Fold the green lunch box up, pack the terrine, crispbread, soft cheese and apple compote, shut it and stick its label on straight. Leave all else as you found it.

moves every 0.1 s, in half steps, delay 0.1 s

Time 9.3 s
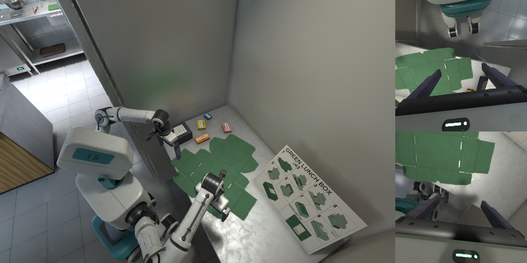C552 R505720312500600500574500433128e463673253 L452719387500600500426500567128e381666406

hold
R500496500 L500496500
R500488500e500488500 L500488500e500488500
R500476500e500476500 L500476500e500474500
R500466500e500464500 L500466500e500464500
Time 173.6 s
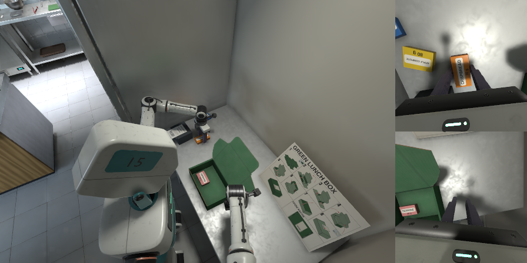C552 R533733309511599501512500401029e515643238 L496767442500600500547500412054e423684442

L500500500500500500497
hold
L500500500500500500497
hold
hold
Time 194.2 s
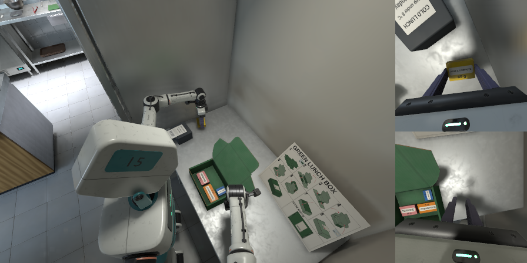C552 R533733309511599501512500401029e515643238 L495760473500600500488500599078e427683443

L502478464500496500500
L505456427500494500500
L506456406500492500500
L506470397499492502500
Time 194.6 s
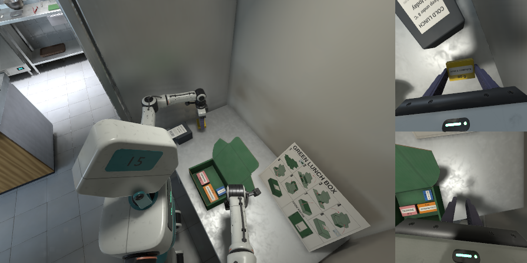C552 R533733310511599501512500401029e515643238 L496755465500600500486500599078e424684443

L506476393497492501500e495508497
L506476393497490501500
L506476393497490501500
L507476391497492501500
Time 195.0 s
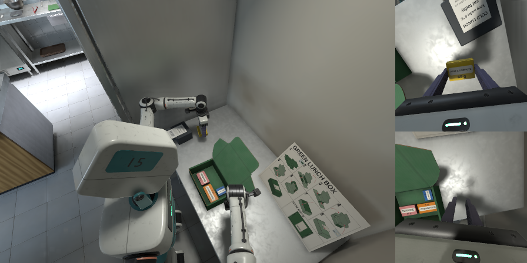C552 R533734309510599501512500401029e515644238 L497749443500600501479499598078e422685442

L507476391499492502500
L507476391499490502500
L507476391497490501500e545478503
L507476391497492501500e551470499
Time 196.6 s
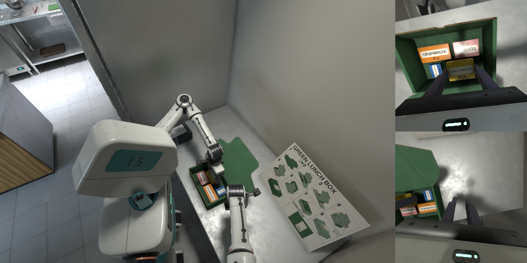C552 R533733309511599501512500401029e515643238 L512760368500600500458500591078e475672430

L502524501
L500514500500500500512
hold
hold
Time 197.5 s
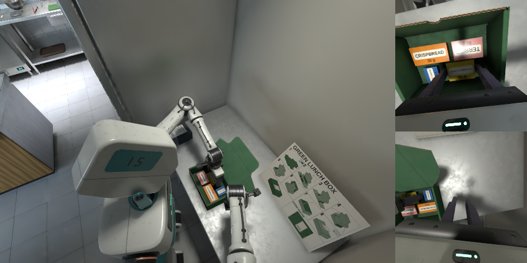C552 R533733309511599501512500401029e515643238 L512767368500600500458500591090e476675430

L500414500e484460504
L499416502e486460501
L500416500
L500422500
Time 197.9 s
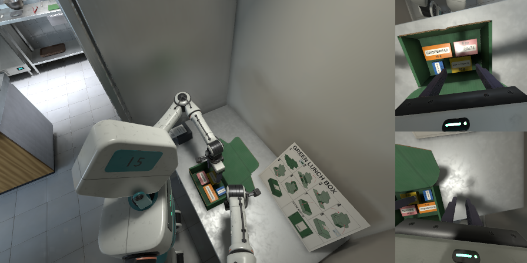C552 R533733309510599501512500401029e515643238 L512749368500600500458500591090e473668431

L500452500
hold
L500500500
hold
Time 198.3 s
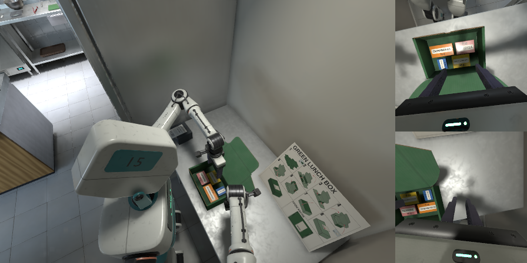C552 R533733309511599501512500401029e515643238 L512738368500600500458500591090e471664431

R494500499
R468500495
R440500493
R424500491e484476495
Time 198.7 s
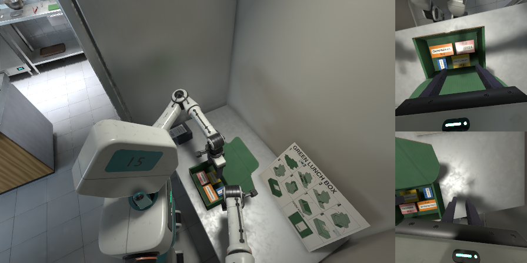C552 R528734309511599502512500401029e514642237 L512738368500600500458500591090e471664431

R429498491e484476500
R457500494
hold
R500500500
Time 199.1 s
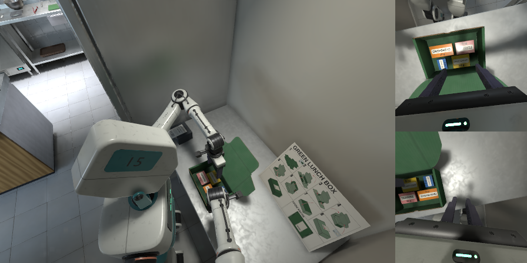C552 R516733307511599502512500401029e511638237 L512738368500600500458500591090e471664431

hold
hold
hold
B499500504
B498500514
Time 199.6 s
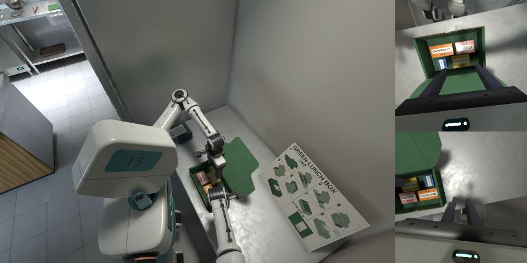C552 R516733307511599502512500401029e511638237 L512738368500600500458500591090e471664431

B497500529
R499500502 L498500503 B496500543
L498500503500498500500 B495500555
R499500502 B494500564
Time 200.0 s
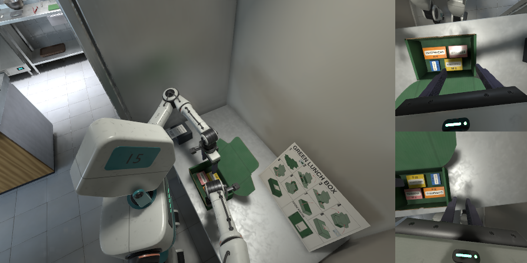C552 R514733316510599503522500403029e515638243 L503738376500600500449500586090e459664434

B494499569
B493499570
R500500500 B493499567
B494500561
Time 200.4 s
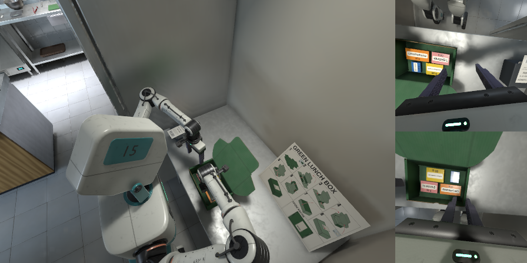C552 R507733333509599505543500409029e523638262 L483738390500600500431500573090e429664437

B495500553
B496500542
R502500499 B498500527
L502500499 B500500512
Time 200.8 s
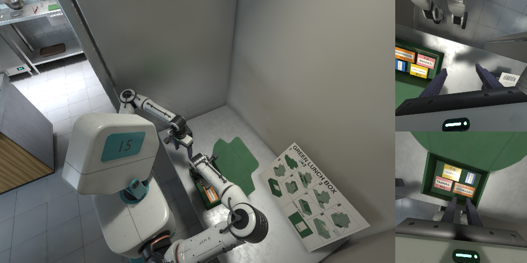C552 R499733345509599506556500417029e527638278 L468738397500600500421500561090e405664435

R503500498 B506500502
B515500500
B521500501
L504502502 B516500501
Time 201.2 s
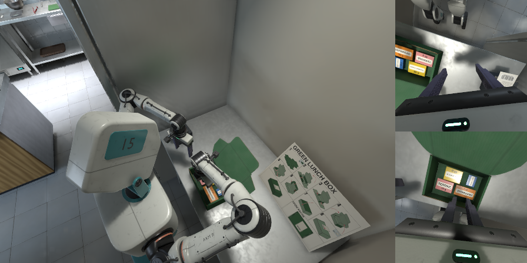C552 R502733347509599506557500418029e529638282 L470738399500600500420500561090e404664436

hold
hold
hold
hold
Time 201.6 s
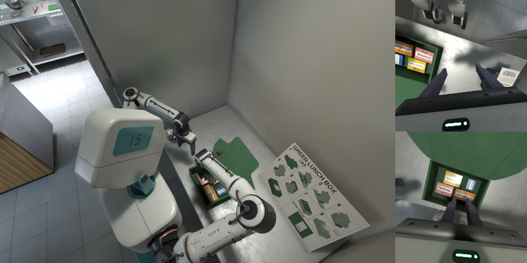C552 R504733349509599506557500418029e533638284 L472738401500600500420500560090e408664438

hold
hold
hold
E490502
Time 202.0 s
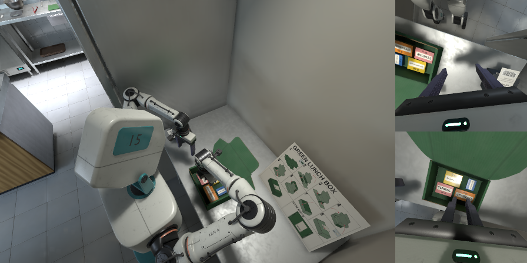C552 R504733349509599506557500418029e533638284 L472738401500600500420500560090e408664438

E465508
E433516
E407522
E398525
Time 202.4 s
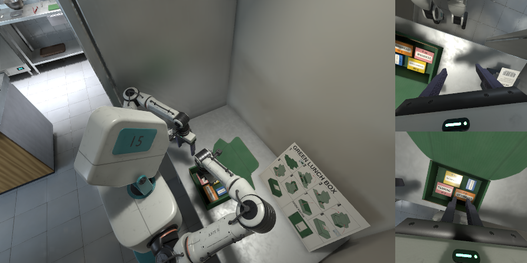C552 R504733349509599506557500418029e533638284 L473738401500600500420500560090e408664438

E409522
E439515
hold
hold
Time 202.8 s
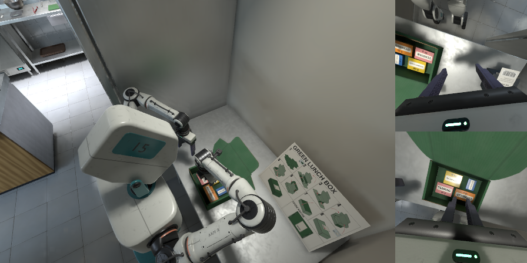C552 R504733349509599506557500418029e533638284 L473738401500600500420500560090e408664438

hold
hold
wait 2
R537478491500474504506 L519496507494526495495
R574456479498448510510 L538490513487552490490
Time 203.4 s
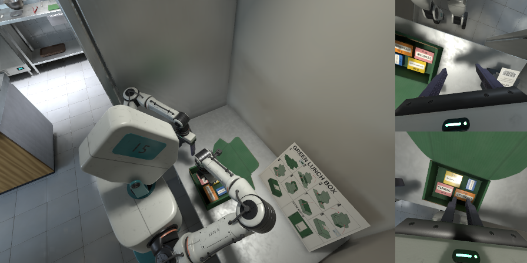C552 R504733349509599506557500418029e533638284 L473738401500600500420500560090e408664438

R588452473497440512500 L547490513484560488500
R587452475498438510514 L546490515484562488485
R585454478498438510500e518528453 L543490516484562488500
R585458483498438510504e511522476 L542488515485562489495
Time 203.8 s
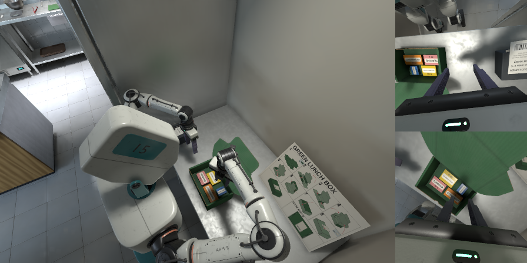C552 R522723344498600507586505449043e541646267 L482736404506599487453514587075e407668439

R587470494498438510500 L542488515485562489500
R588484506496438509505 L542488515484562488495e537506497
R588492515497438507500 L542490515484560488500
R588494519498438508504 L540490514484560486495
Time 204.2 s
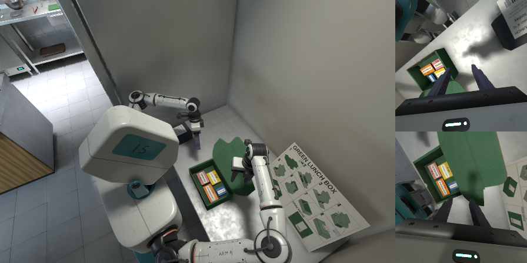C552 R541716342487599501599513493052e544652267 L491733408504596472500528596065e414670439

R588496519498440508500 L537488515486560487500
R583496517497444507500 L537488515485560489495
R550498510498464504500 L537490515485560489500
R517500506501486498500 L536490517486560487495
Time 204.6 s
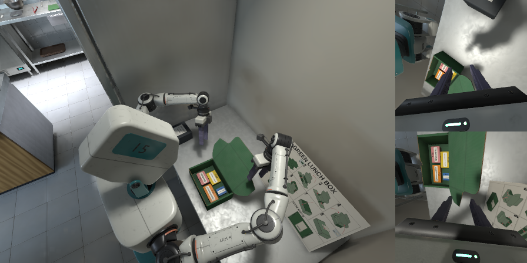C552 R560715346480598492591521536056e544658283 L500731411497591460544537582055e427673436

L538486518486560487500e582504461
L535488519486558487500e591496452
L523494513491538491500
hold
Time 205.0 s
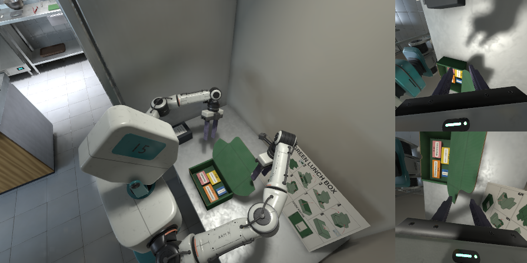C552 R563715346481598492589521541056e543659285 L508728415485587453578540548050e445675428

hold
L499500502
R497500505500500500504e497492505
R486502533501500498500e489492528 L502500501
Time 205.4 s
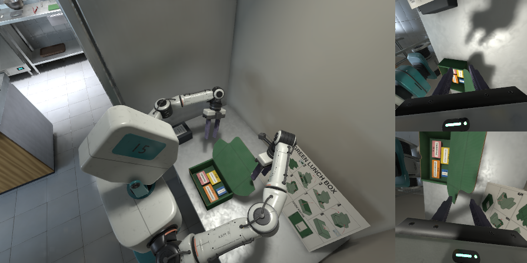C552 R562715346481598492589520541056e543659285 L508728415484587453581539543050e448675426

R473504567503500495486e481498551
R469504576503500495500e476504560
R471502566501500498461e473504558
R481500540
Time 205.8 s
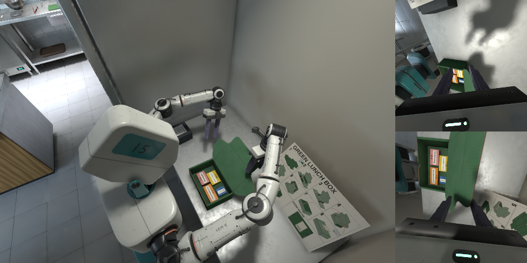C552 R558715358484598493589518541060e539658294 L509728415484587453581539543050e448674426

R491500515500500500460
R488498501501500498460
R480496495
R486496496
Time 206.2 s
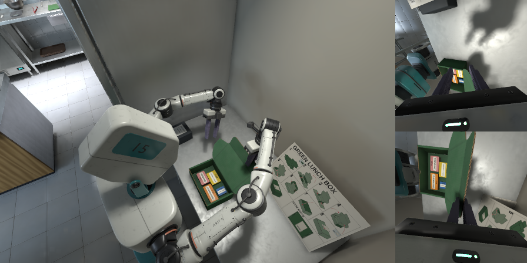C552 R554715363484598492589518542003e537658299 L509728415484587453581539543050e448674426

R494502499501500498500
R499506502508500484500
R498510499515500467500
R496510498520500458500
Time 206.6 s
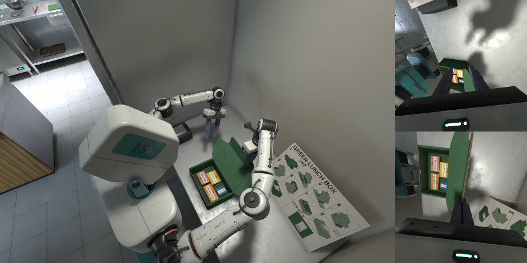C552 R552714363489599495590512542002e538656295 L509728415484587453581539543050e448674426

R496514498523500451500e506464430
R498520499526500444500e498460437
R501524498528500440500
R504530500527498438500
